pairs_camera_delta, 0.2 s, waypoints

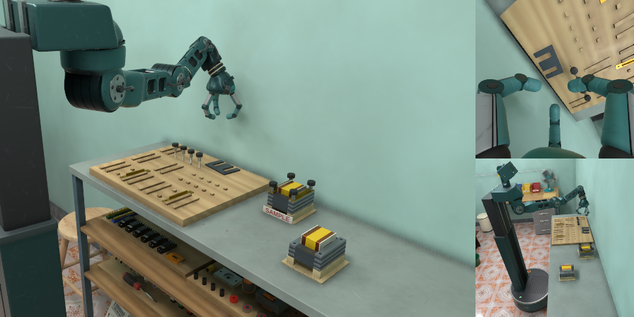R -63 -141 1584, -5 93 36, -97 -13 21, 47, tips 0 -32 137, 27 16 136, -28 16 136. Base. Camera 665, 5 -93 -36

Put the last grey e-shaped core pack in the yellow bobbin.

position x=-1 y=+16 z=+6 grip=+1 thumb thumb_x=+0 thumb_y=+0 thumb_z=+0 index index_x=+1 index_y=+0 index_z=+0 middle middle_x=+0 middle_y=+0 middle_z=+0 | base forward=+0 left=+0 turn_left=+0.0
